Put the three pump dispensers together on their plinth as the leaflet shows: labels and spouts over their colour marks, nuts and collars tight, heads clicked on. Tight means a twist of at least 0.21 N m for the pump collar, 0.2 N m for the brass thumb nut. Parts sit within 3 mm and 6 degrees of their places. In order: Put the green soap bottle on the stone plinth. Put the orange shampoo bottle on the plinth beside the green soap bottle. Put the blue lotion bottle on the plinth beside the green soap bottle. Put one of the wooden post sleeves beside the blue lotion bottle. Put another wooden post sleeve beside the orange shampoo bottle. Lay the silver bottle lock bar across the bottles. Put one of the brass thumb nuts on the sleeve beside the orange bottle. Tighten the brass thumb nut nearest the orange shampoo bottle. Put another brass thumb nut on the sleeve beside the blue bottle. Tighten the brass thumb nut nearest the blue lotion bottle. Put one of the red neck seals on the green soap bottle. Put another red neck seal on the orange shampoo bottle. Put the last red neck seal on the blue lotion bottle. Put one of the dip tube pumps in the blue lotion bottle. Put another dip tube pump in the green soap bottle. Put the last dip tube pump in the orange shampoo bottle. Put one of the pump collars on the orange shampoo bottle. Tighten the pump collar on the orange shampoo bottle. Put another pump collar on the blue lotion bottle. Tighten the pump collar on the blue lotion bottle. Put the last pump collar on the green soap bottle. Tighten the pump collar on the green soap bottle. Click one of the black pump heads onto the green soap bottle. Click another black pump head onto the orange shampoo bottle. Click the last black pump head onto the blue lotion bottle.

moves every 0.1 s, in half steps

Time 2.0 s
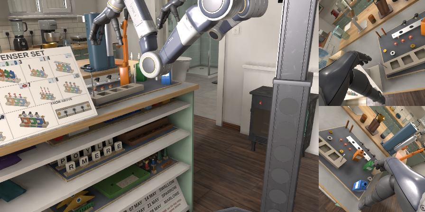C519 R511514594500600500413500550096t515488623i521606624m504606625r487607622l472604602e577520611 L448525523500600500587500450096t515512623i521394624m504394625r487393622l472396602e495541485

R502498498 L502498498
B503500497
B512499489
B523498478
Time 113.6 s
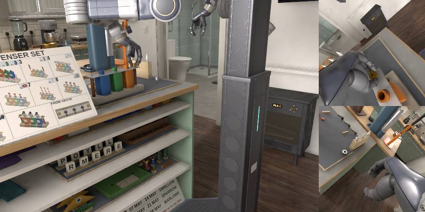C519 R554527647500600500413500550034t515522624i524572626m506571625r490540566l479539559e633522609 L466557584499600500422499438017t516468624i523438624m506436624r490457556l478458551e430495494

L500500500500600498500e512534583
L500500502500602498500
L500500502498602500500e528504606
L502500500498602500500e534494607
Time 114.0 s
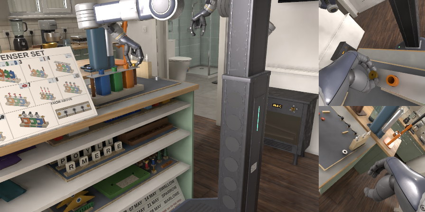C519 R554527648500600500413500550034t515522624i524572626m506571625r490540566l479539559e633522608 L466557585500600500400500499017t516468624i524438624m506436624r490457556l478458551e434500513

L502498500498580498500t497483494
L502498500500540498500
hold
hold
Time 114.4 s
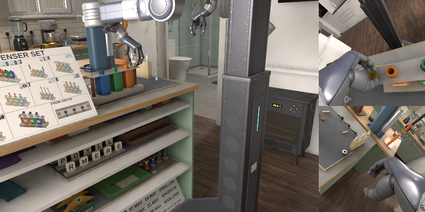C519 R554527648500600500413500550034t515522624i524572626m506571625r490540566l479539559e633522608 L465557585500600500407500536017t515468623i524438624m506435624r490457556l478458551e438499522

L504498500
Lt499491498i499504499m500505499
Lt501500500i500499500m500501500
L504498500500476500500t500501500i500498500m500499500
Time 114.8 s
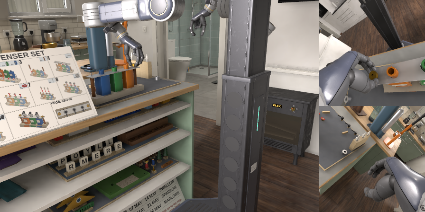C519 R554527648500600500413500550034t515522624i524572626m506571625r490540566l479539559e633522608 L466557585500600500406500534019t516470624i524437625m506435625r490457556l478458551e438499523

L502498500500436500500t500502500i500497500m500497500e477500446
L502498498500408500500t499502500i500497500m500496500
L500496496500398500500m500498500e472502402
L499496494500396500500t500501500i500499500e479490404
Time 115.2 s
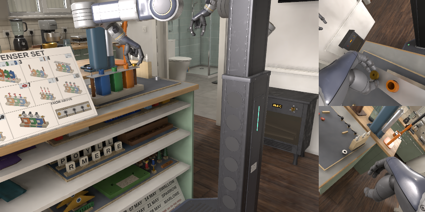C519 R554527648500600500413500550034t515522624i524572626m506571625r490540566l479539559e633522608 L466556585499600499406499467025t515473624i524433625m506432625r490457556l478458551e432499507

L501496494502396500500t500501499
L502496496502404500500t500502500m500499500r500501502l500500501e491462429
L502496498502416498500t500502500i500499500r500502504e500430460
L502500500502426500500t500502501i500498501l501502505
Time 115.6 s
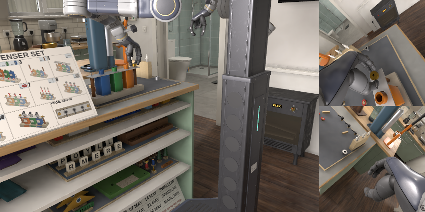C519 R554527647500600500413500550034t515522624i524572626m506571625r490540566l479539559e633522608 L466556585500600499448499415027t515474624i524433625m506431625r490459558l478459552e430489492

L500500498500434500500m501499501r500501506l500501503
L502498498500440500500t500502500i500498500r500501505l501503504e513424515
L502500496500446500500i500499500r500501504l501502503e510454517
L502498498502448500500r500500502e503486512
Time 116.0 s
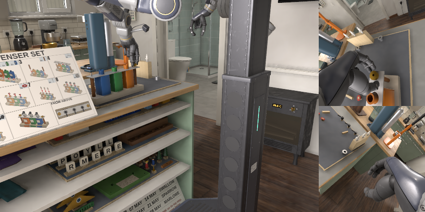C519 R554527648500600500413500550034t515522624i524572626m506571625r490540566l479539559e633522608 L466556585500600499488499401031t515476624i524431625m507430626r490460564l479462557e433474493

L500498498502442500500r500500502
L500498498502436500500l500499501
L500498500502432500500
L500498500500422500500l500499501e501524556
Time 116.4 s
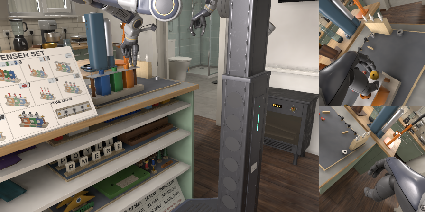C519 R554527648500600500413500550034t515522624i524572626m506571625r490540566l479539559e633522608 L466556585501600500536500407031t514476624i524430625m507430626r490460565l479461558e432477497

L502498500500408500500l500500501
L502498498500400502500l500500501e520520601
L500498498500396502500
L500500498498396500500e536522601
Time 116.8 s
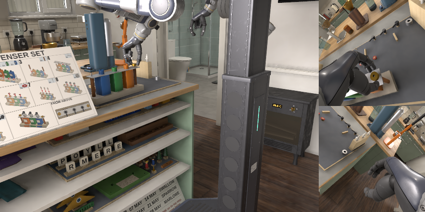C519 R554527648500600500413500550034t515522624i524572626m506571625r490540566l479539559e633522608 L466556585501600501590500456031t515476624i524430625m507430626r490460566l479461559e436482516

L502502496498396500500
L502502496498396500500e546506584
L501504494498396500500i500501500m500502500e555464575
L502502496498396500500t500496501i500505500m500506500e561450566
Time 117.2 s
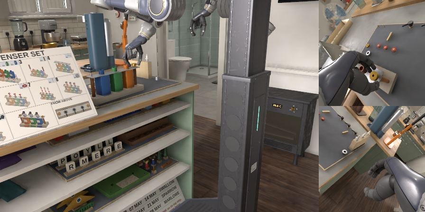C519 R554527648500600500413500550034t515522624i524572626m506571625r490540566l479539559e633522608 L466557585500600501595500532030t515476624i524431625m507431626r490460566l479461559e446481534

L502500496498396500500e553466553
L502498498500424500500t500496500i500505500m500505500e533486533
L500498498500466500500i500501500m500502500
L500500496500492498500t501492498i500504499m500505498l500500499
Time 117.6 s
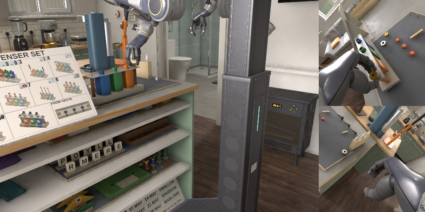C519 R554527648500600500413500550034t515522624i524572626m506571625r490540566l479539559e633522608 L466557585499600500572500570022t515472624i524435625m507436626r490460566l479461559e453477541

Lt501486496i499506498m499507497r500500497l501500497
L502498496500528500500t501489498i499505499m499505498
L500498498500568500500t501491498i499503499r500500497e494474484
L500500496500594500500t501490497i499505498r500500497l501500497
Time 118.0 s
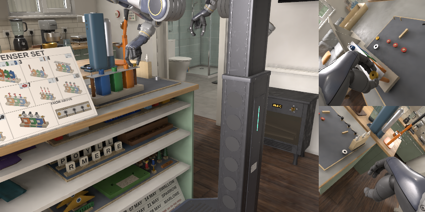C519 R554527648500600500413500550034t515522624i524572626m506571625r490540566l479539559e633522608 L466557585500600500590500543019t515470624i523436625m506438625r490460563l479461556e452474540

L500498496500600500500m500505498
L500498496500600500500t500488497i499507499m500506498r500500497
L498500498500602500500t499486496i499508498m500507497r500500497l500500498e466472437
L500500496500602498500t499483495i499509498m500508497e454492420
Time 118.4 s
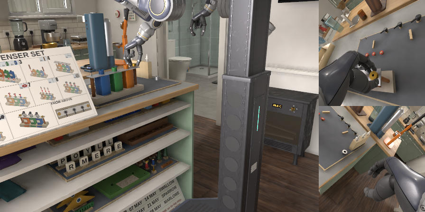C519 R554527648500600500413500550034t515522624i524572626m506571625r490540566l479539559e633522608 L466557585500600499594500467018t516470624i523437625m506439625r491460559l479461553e446468529

L500500496500600498500t500484495m500507497r499499498l500499498
L500500496502598498500t499486496i499507498m500506498r499499498
L500500496502594500500t499487496l500499499
L500500496500586500500t499488497i499506498m501505498r500499499l500499499e469520411
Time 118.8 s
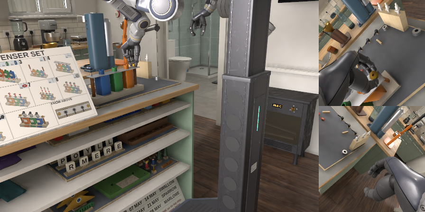C519 R554527648500600500413500550034t515522624i524572626m506571625r490540566l479539559e633522608 L466557585499600499549500413018t515470624i523436625m506438625r490460557l479460552e437467509

L500500496500574498500t499489497e474528422
L500500496500566498500t499490497r500498499l500499499e482530439
L500502496500562498500m500505498e488528455
L500502496500558498500t499491497
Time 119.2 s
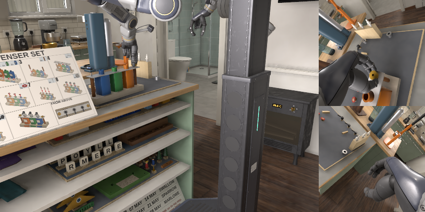C519 R554527648500600500413500550034t515522624i524572626m506571625r490540566l479539559e633522608 L466557585499600499500499400018t514470624i524436625m507437625r490458556l478459551e433473495

L500500496500554498500t500490497r500499499
L500500496500552498500t500489497m499507498e488554479
L500500498500554498500t500488497i499507498e479610470
L500500498500564498500e486642483
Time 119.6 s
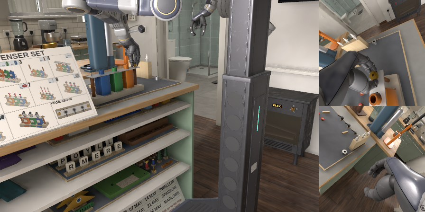C519 R555527648500600500413500550034t515522624i524572626m506571625r490540566l479539559e633522608 L466557585499600500466499406018t514470624i523437625m506438625r490457556l478459551e431484490

L500500496500572498500e501638508
L500500496500582498500t500488497
L500500498500592500500t500492498i499506499m500505498
L502500498500600500500
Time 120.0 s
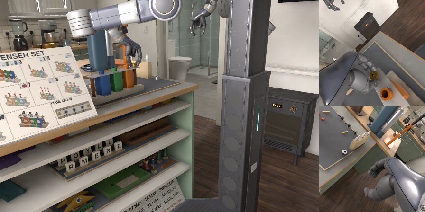C519 R554527648500600500413500550034t515522624i524572626m506571625r490540566l479539559e633522608 L466557585500600500413500450018t514470624i524436625m506438626r490457556l478459551e431506496

L502500496500602500500t500491498
L500500496500576500500i500505498m501504498e513492575
L500500498500534500500t500492498i500504499
L500500496500508502500t500493498i500503499m500503499
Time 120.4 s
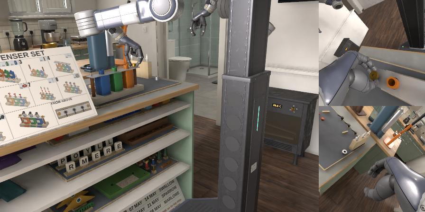C519 R554527648500600500413500550034t515522624i524572626m506571625r490540566l479539559e633522608 L466557585501600500400501492018t515470624i524437625m507438625r490457556l478459551e434506510

Lt499494498i499503499m500502499r500500501l500500501
hold
Lr500501502l500500502
Lt500495499i500503499r500500501l500500501
Lt500499500i500501500m500501500r500500499l500500499
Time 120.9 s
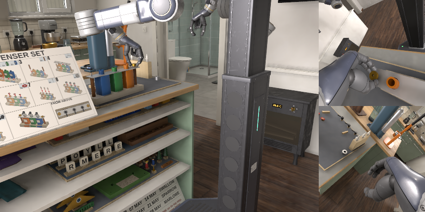C519 R554527648500600500413500550034t515522624i524572626m506571625r490540566l479539559e633522608 L466557585500600500400500492019t514471624i524437625m507437625r490458557l478459552e434506510

L500498496500490500500t500501500i500499500m500499500l500500499
L500498496500450500500t500502500i500497500m500497500
L500498496500412500500t500503500i500496500m500496500e486506419
L500496496500396500500t500504500i500495500m500495500
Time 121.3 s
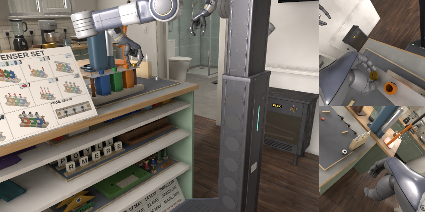C519 R554527648500600499413500550034t515522624i524572626m506571625r490540566l479539559e633522608 L466557585500600499409499458024t514473624i524434625m507434625r490457556l478459551e432506501

L502496496502398500500t501503500m500495500r500501502l500500503e488468421
L502496498502410500500m500497500r500502506l500501504e491444445
L502496500502422500500r500501505l501502506
L502498500500428502500r500501503
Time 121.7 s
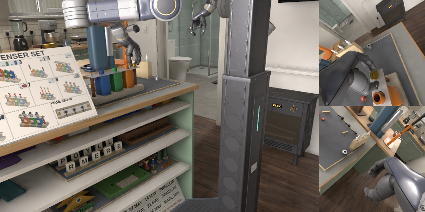C519 R554527648500600500413500550034t515522624i524572626m506571625r490540566l479539559e633522608 L466556585500600500456500410031t514476624i524431625m507430625r490459561l478460555e430497488

L502500498500432500500r500500502l500500503e498474496
Re498498502 L502498498502432500500r500500502l500500502e500498504
L502498496502428500500r500500502
L502498496500422500500r500500502
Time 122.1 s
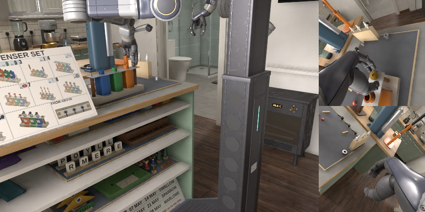C519 R554527648500600500413500550034t515522624i524572626m506571625r490540566l479539559e633522608 L466556584500600500506499400031t514476624i524431625m507430625r490459563l478460559e430494489

L500498500500414500500r500500502l501500501
L500498502500406502500e508520586
L500498500500398502500r500500502
L500498500500394502500e527518614
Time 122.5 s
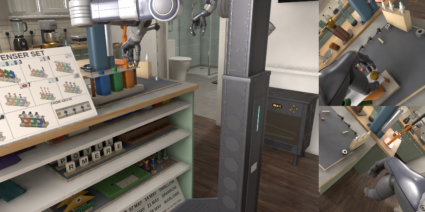C519 R554527648500600500413500550034t515522624i524572626m506571625r490540566l479539559e633522608 L466556585501600500568500427031t514476624i524431625m507430625r490459565l479461559e432498506

L502500498498392502500e540512619
L502500496498390500500e547478614
L502502496498390500500e548446602
L500500496498392502500t501495500i500504500m500505500e553432587
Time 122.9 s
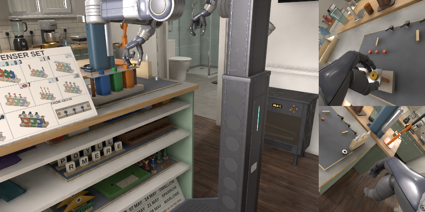C519 R554527648500600500413500550034t515522624i524572626m506571625r490540566l479539559e633522608 L466557585501600501600499500031t514476624i524431625m507430625r490459566l479460559e441494528

L502500496498392500500e553432571
L502498498500410500500i500504500m500506500e543446548
L502498498500452500500t500499500i500504500m500504500e527466526
L500498496t501493498i499503499m500504498r500500499
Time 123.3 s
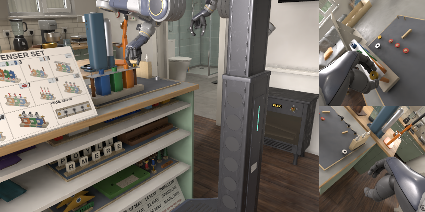C519 R554527648500600500413500550034t515522624i524572626m506571625r490540566l479539559e633522608 L466557585499600500582500557022t515472624i524435625m507435626r490459566l479460559e449483539

Lt502482495i499508498m499509496r500500497l500500497
L502498496500520498500t502481494m499510496e502480498
L502498498500558500500t501481494i499508497r500500497
L500498496500588500500i498509497r499500497l501499498e483464467
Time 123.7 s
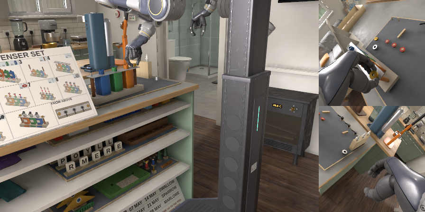C519 R554527648500600500413500550034t515522624i524572626m506571625r490540566l479539559e633522608 L466557585500600500592500540017t516469624i524437625m506437625r491459563l479460557e449479538

L498498496500598500500t500484495l501499498
L498498496500600500500t500483494m500510496r500500497l501499498
L500498496500600500500t500481494r500499497l500500498
L500500496500598500500l500500498e464476419
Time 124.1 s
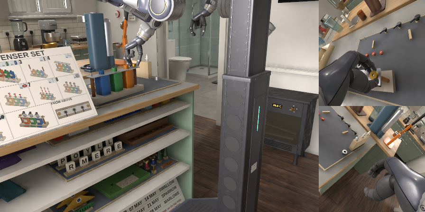C519 R554527648500600500413500550034t515522624i524572626m506571625r490540566l479539559e633522608 L466557585500600500594500467017t516469624i523437625m506437625r490459560l479459554e442473525

L500500496500598500500t500482494m500509496r500499497l500500498
L500498496500596498500t499483495i499508498m500508497l500499498e473480406
L500500496502592498500t499484495r500499498
L500500496502586498500t499485495l500499499e478512416
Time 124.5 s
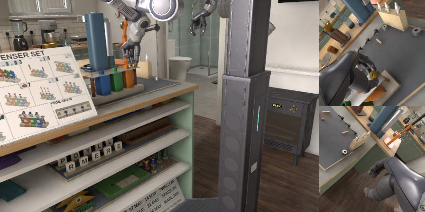C519 R554527648500600500413500550034t515522624i524572626m506571625r490540566l479539559e633522608 L466557584500600499549500413017t515469624i523437625m506437625r490458557l478459552e436469506

L500500496500574498500t499486495i499507498m500508497r499499499e479528430
L500500498500562498500t499487496l500500499e487524453
L500500498500558498500t499488496m500507497e490518463
L500500496500556498500
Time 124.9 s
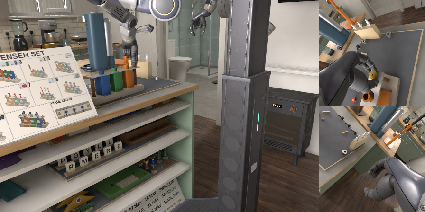C519 R554527648500600500413500550034t515522624i524572626m506571625r490540566l479539559e633522608 L466557584500600499500499400017t515469624i524437625m506436625r490457556l478458551e433473495

L500500498502554498500
L500500498502552500500e486572479
L500500498500554500500t500486496m501508497e484610481
L500500498500566500500e491634493
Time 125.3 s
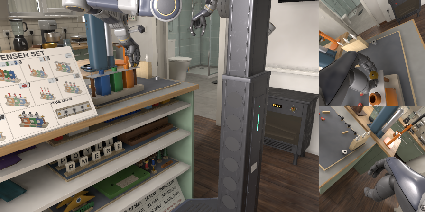C519 R554527648500600500413500550034t515522624i524572626m506571625r490540566l479539559e633522608 L466557585500600500461500408018t514469624i524437625m506437625r489457556l478458551e430487490

L500500498500578500500e502624516
L500500498500586500500
L500500498500594500500
L502500498500600500500e512508587
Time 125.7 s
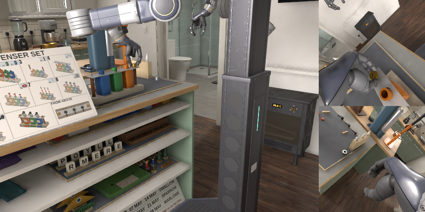C519 R554527648500600500413500550034t515522624i524572626m506571625r490540566l479539559e633522608 L466557585500600500414500449018t514469624i524437625m507436625r489457556l478458551e432506498

L502500498500600500500
L502498498500578500500
L502498498500538500500
L502500496500510502500t501486496i499505499m499507498
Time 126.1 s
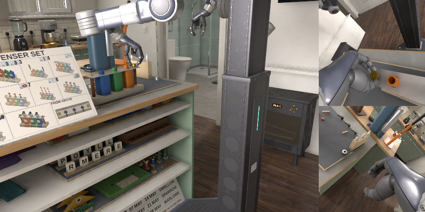C519 R554527648500600500413500550034t515522624i524572626m506571625r490540566l479539559e633522608 L466557585501600500400501500018t514470624i524437625m507437625r489457556l478458551e435506513

Lm499506498
hold
Lt501493498i500502499m500503499
Lt500501500i500500499m501500500
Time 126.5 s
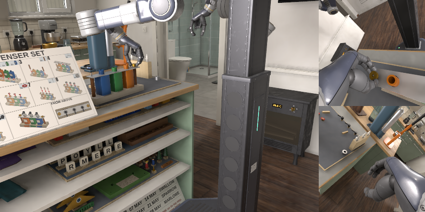C519 R554527648500600500413500550034t515522624i524572626m506571625r490540566l479539559e633522608 L466557585501600500400501501018t514470624i524437625m506437625r489457556l478458551e435505513

L502500498500476502500t500502500i500498500m501498500e494498478
L500498498500432502500t500502500i500497500m501497500
L500498496500402502500t500503500i500496501m500496500e481500409
L499496494500394500500t500503500i500497500m500496500
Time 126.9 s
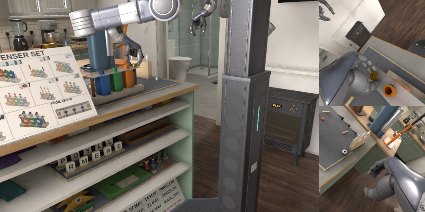C519 R554527648500600500413500550034t515522624i524572626m506571625r490540566l479539559e633522608 L466557585499600499413499451026t514474624i524434625m507433625r489457556l478458551e432506501

L500496496502400500500t500503500e491476423
L500496498502410500500i500498500m500498500r500502502l500501501e493448446
L500498498500420500500t501501500r500501504l501502505e493426469
L500498498500428500500i500498500l500501504
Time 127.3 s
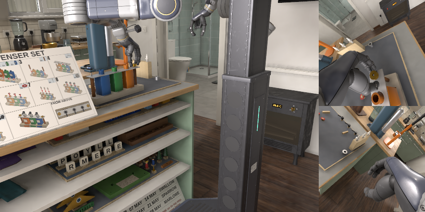C519 R554527648500600500413500550034t515522624i524572626m506571625r490540566l479539559e633522608 L466557584500600499461499408030t514476624i524432625m507431625r490459559l478460554e430495489

L502498498502434500500r500501507l501501503e502428502
L502498498502438500500i500499500l500500502
L504500498500438500500r500501505
L502500498500432500500l500500502
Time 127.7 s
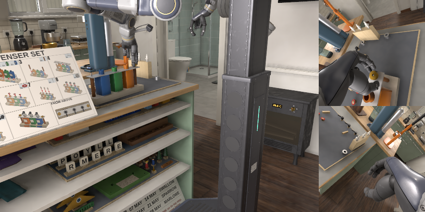C519 R554527648500600500413500550034t515522624i524572626m506571625r490540566l479539559e633522608 L466556584500600499501499400031t515476624i524430625m507431625r490460565l478460556e431484491

L500498498500426502500e500514542
L500498500502420502500l501500502
L500498500502406500500e512520587
L500498500500396500500
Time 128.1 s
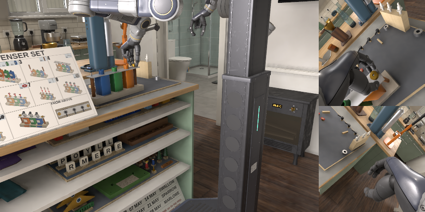C519 R554527648500600500413500550034t515522624i524572626m506571625r490540566l479539559e633522608 L466556585501600500566500425031t515476624i524430625m507431625r490460566l479460558e432488503

L500498500498392502500l500500501e531524616
L502500498498392502500e536526607
L502502496498392500500e548500602
L501502494498392500500t500496500i500504500m500505500e553462591
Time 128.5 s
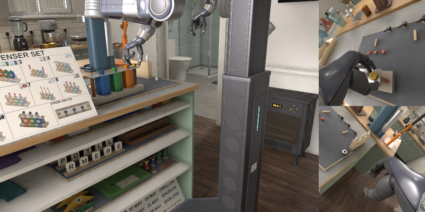C519 R554527648500600500413500550034t515522624i524572626m506571625r490540566l479539559e633522608 L466557585501600501600499495031t515476624i524430625m507431625r490460566l478460559e439491526

L501502494498392500500e558442581
L502500496498408500500t500496500i500504500m500505500e548458558
L502496498498450500500t500496500i500504500m500503500
L500498496500484500500t500496500
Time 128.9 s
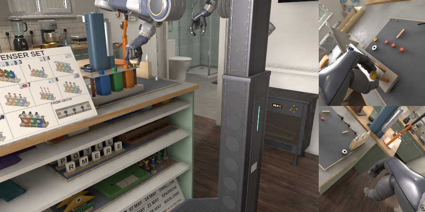C519 R554527648500600500413500550034t515522624i524572626m506571625r490540566l479539559e633522608 L466557585499600500589500546022t515472624i524435625m507435626r490460566l478460559e448483538

L500500496t501492498i499503499m499505498r500500499
L500500496500516498500t502482494i499507497m499510495r500500497l501500498
L500500498500558498500t502478492i498509497m499511495e488478479
L500498496500592500500t502481493i499508497m500510496r500500497l501499497
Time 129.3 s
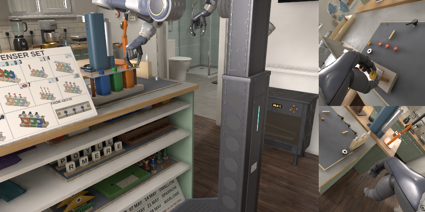C519 R554527648500600500413500550034t515522624i524572626m506571625r490540566l479539559e633522608 L466557585500600500598500520018t515469624i523437625m506437625r490460563l479460557e447481536

L500498496500606500500t501479493i499510497m500511496r500500497e468462441
L498498496500608500500l501500498
L498498498500608500500r500500497l500500498e466468417
L500500498500606500500t501480494i498509498m499510497l500500498
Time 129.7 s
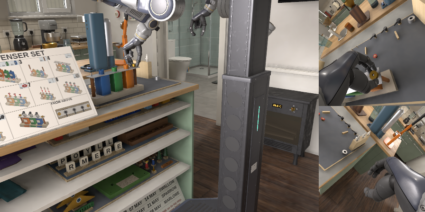C519 R554527648500600500413500550034t515522624i524572626m506571625r490540566l479539559e633522608 L466557585500600499582500442018t516470624i524437624m506438625r490460560l479460555e439474520

L500500498502606500500t500482494i498507498m499508497r500499497l500500498e472476398
L500500498502600498500t500483494m500508497r500499497l500499498
L502500496500586498500t500485495i499506498m500507497l500499498e484498421
L502500496500572498500m500506497r500499498l500499498e484522437
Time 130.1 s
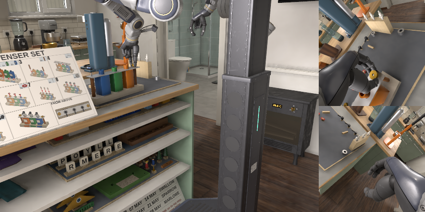C519 R554527648500600500413500550034t515522624i524572626m506571625r490540566l479539559e633522608 L466557584500600499531499405018t516469624i523436625m506438625r490459557l478459552e435470501

L502500498500566498500t499487496r500499499e487522453
L502500498500560498500e493514471
L502500498502554500500
L502500498502552500500r500498499e488546477
